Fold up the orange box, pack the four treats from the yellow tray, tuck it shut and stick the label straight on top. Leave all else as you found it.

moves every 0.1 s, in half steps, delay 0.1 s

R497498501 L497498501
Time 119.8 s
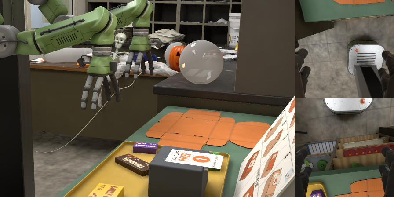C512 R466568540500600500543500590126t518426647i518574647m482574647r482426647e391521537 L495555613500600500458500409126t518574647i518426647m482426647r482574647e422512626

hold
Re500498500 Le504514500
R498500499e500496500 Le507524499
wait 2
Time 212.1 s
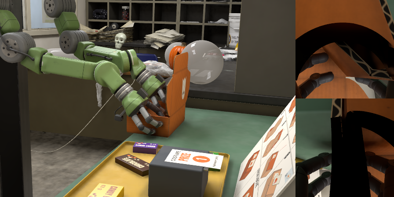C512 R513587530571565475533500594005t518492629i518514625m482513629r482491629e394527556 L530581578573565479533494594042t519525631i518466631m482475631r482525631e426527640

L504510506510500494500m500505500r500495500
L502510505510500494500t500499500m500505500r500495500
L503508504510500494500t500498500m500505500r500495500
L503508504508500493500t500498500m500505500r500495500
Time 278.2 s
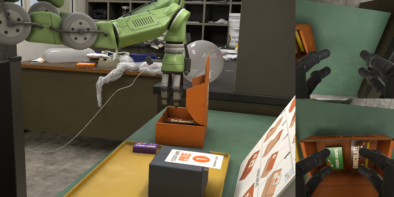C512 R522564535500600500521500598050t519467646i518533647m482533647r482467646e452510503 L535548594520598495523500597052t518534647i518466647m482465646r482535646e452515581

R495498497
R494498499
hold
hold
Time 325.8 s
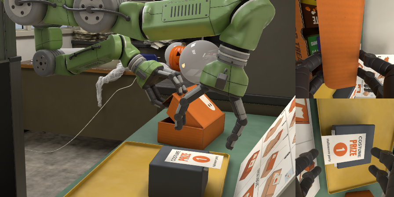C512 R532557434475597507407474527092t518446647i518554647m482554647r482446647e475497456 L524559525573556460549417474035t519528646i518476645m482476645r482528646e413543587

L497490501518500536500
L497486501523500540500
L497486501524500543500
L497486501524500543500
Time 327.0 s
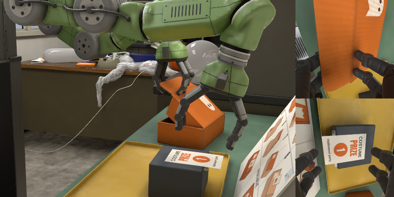C512 R532557434475597507407474527092t518446647i518554647m482554647r482446647e475497456 L522554526510599495588489453027t519523645i518480645m482479644r482523645e454524563

Li500504499m500503499r500495499
hold
L499502502499500497500t500494499i500509498m500508499r500490498
L497506501492500485500
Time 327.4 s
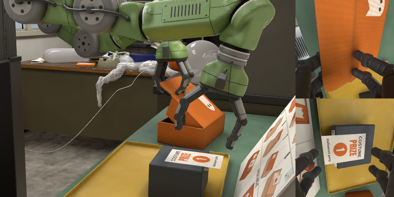C512 R532557434475597507407474527092t518446647i518554647m482554647r482446647e475497456 L522554526510599495588489453024t519522645i518482644m482481644r482521644e454522563

L496510503485500471500
L494512504482502464500t500496500i500506499m500506499r500491498
L494510504481502462500t500496500i500505499m500505499r500492499
L496510503479500461500t500496500i500505500m500505500r500493499
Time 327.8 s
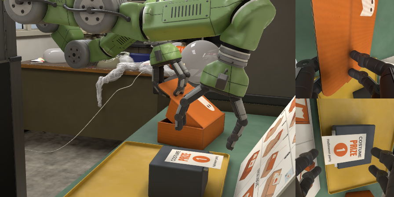C512 R532557434475597507407474527092t518446647i518554647m482554647r482446647e475497456 L522556525531594483582465455009t519515644i518490643m482489643r482513643e446532568

L496510503482500464500t500496499i500505499m500504499r500493498
L499506502490500479500t500496499i500506499m500505499r500493498
Lm500505499r500493499
Li500506498
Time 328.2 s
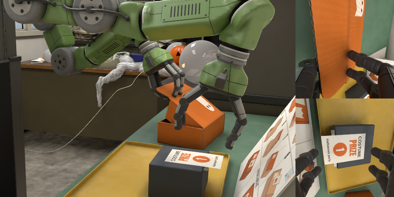C512 R532557434475597507407474527092t518446647i518554647m482554647r482446647e475497456 L522557525548584474574445460003t519511643i518492643m482491643r482510643e432540576

L500500500t500498500m500505498
Lr500494498
L499504502499500497500m500506498
R499498502
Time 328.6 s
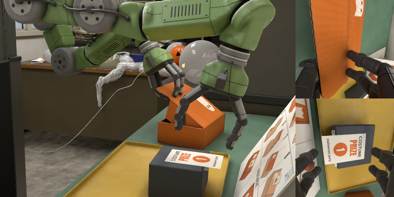C512 R532557434475597507407474527092t518446647i518554647m482554647r482446647e475497456 L523557525549583474573445461003t519510644i518492644m482491644r482509644e432540576

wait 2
R497498501 Lm500506497
hold
Lt500499500i500504498m500504498r500496499
L497502501t500499500i500501500m500501500r500499500
Lt500501500i500499500m500499500r500501500
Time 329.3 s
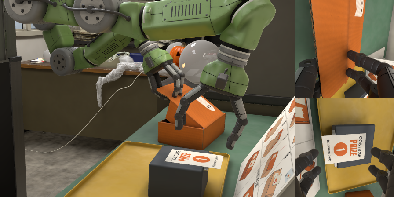C512 R532557434475597507407474527092t518446647i518554647m482554647r482446647e475497456 L523557526549583473573444461003t519511644i518491644m482491644r482509644e431540576

L497502501t500502500i500499500m500499500r500502500
L495502502t500503500i500498500m500498500r500502500
Lt500503500i500497500m500497500r500503500
L494500504t500508501i500491501m500491501r500508501
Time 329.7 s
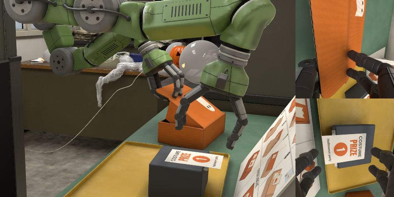C512 R532557434475597507407474527092t518446647i518554647m482554647r482446647e475497456 L522558526549583474573444461007t519513644i518490644m482490644r482512644e431540577

L494500504t500514502i500484502m500484502r500518502
L491494505t500519502i500480502m500480502r500526502
L486480506t500520501i500478501m500478501r500524501
L482466509501500503500r500514501
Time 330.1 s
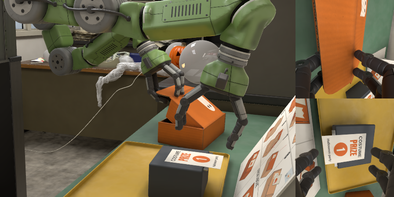C512 R532557434475597507407474527092t518446647i518554647m482554647r482446647e475497456 L521558526549583474573444461036t519527646i518475646m482475646r482528646e430540577

L484454510502500505500t500507500r500505500
L489456508504500506500i500496500m500496500
L494474504
hold
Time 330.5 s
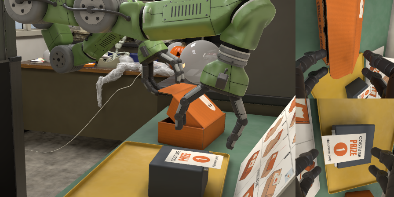C512 R532557434475597507407474527092t518446647i518554647m482554647r482446647e475497456 L518549528547585475575447460064t519540646i518460646m482460646r482541646e432537576

hold
L500492500507500517500t500499500i500501500m500501500r500499500
L504484497517500533500t500495500i500505500m500505500r500495500
L514488494522500537500
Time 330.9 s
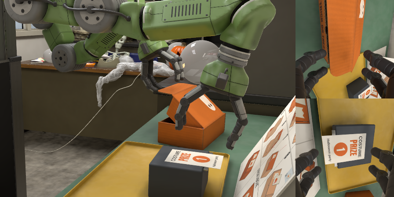C512 R532557434475597507407474527092t518446647i518554647m482554647r482446647e475497456 L517548528542588477577452459065t519540646i518460646m482460646r482541646e435535574

L521498490521500539500t500497500i500504500m500504500r500496500
L523506489519500538500t500489499i500516498m500516498r500484498
L523512489520502537500t500497500i500504500m500504500r500496500
L523516489522502537500t500502500i500497500m500497500r500502500
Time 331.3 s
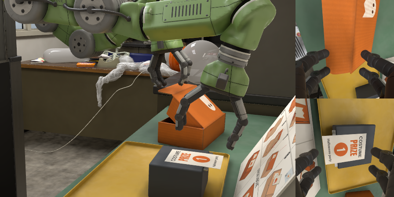C512 R532557434475597507407474527092t518446647i518554647m482554647r482446647e475497456 L521548526514599492587484453050t519534646i518467646m482467646r482533646e452521565

L521516488520500537500r500507501
Re503500499 L512510493512498521500e545450477
hold
hold
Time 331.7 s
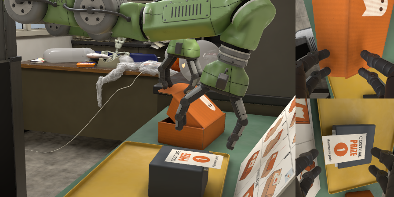C512 R532557434475597507407474527092t518446647i518554647m482554647r482446647e475497456 L526551524490599506587512453054t519535646i518465646m482465646r482535646e466507557

hold
hold
hold
hold
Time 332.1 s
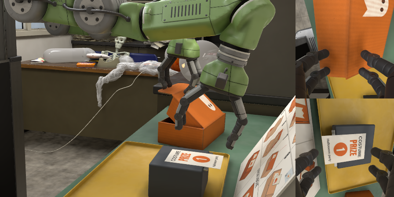C512 R532557434475597507407474527092t518446647i518554647m482554647r482446647e475497456 L525551524490599506588511453055t519535646i518465646m482465646r482535646e465507557

L499502502
hold
L496498503
hold
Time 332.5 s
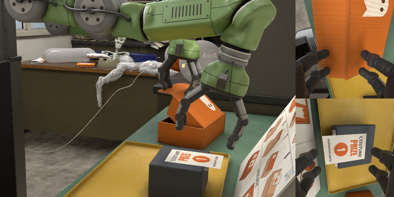C512 R532557434475597507407474527092t518446647i518554647m482554647r482446647e475497456 L525551524490599506588511453055t519535646i518465646m482465646r482535646e465507557

hold
L493510505496500494500t500495500i500505500m500505500r500495500
L488520507493500488500t500489500i500511500m500511500r500489500e471536517
L488520507491500482500t500488500i500511500m500511500r500488500e460534523
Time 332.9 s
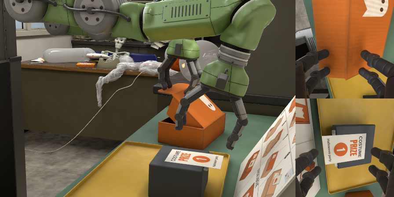C512 R532557434475597507407474527092t518446647i518554647m482554647r482446647e475497456 L525552524492600504588509453053t519534646i518465646m482465646r482535646e464509558

Re503498499 L490516506488500479500t500497499i500505499m500505499r500494499e456538525
L491514505483502471500t500488496i500519494m500519494r500481494
L493514505480502463500t500478492i500532487m500532487r500469487
L496512503482500464500t500474489i500536483m500535483r500466483
